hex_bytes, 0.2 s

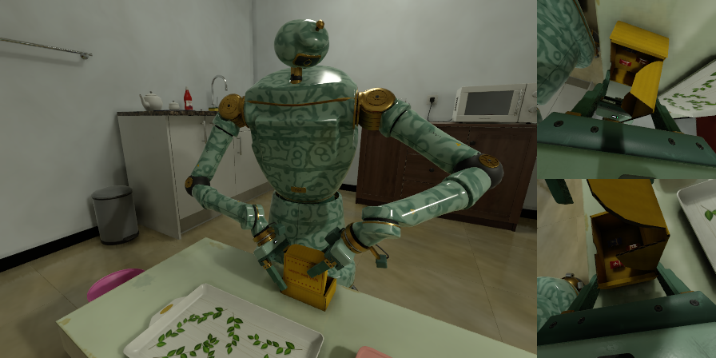R 60 461 619, 55 75 -35, -54 0 -84, 88. L 131 385 571, -53 74 41, -52 9 -85, 76. Base. Camera 495, 0 26 97, 100 1 0

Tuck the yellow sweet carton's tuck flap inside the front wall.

8008008008008008003E17C272E88D8CA88175D4FA800800800
